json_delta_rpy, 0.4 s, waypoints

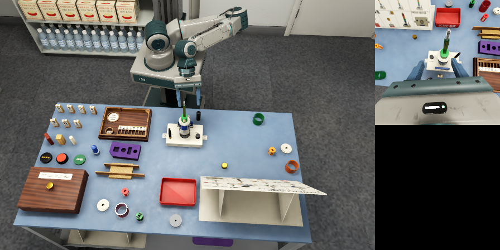R 379 231 213, 57 20 -80, 33 -94 0, 69. Base. Camera 1119 402 1234, -52 -12 -84, -23 97 0

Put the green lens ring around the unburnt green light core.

{"arm": {"position": {"x": -11.5, "y": 15.5, "z": -4.0}, "rotation": {"roll": -4.1, "pitch": 12.4, "yaw": 9.3}}, "base": {"forward": 0.1, "left": 0.0, "turn_left": 0.0}}
